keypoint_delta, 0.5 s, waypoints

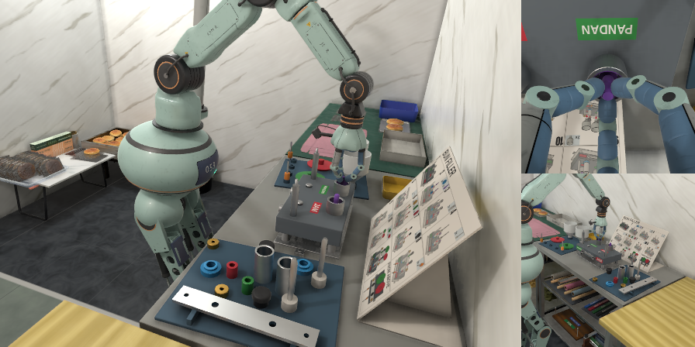R 256 407 914, 1 100 1, 77 -1 64, 8, tips 0 -12 146, 11 6 146, -11 5 146. Base. Camera 543, 2 41 91, 100 -5 0

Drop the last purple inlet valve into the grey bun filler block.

R498472494486500489512500510t500492500i507505500m493505500 B500500500
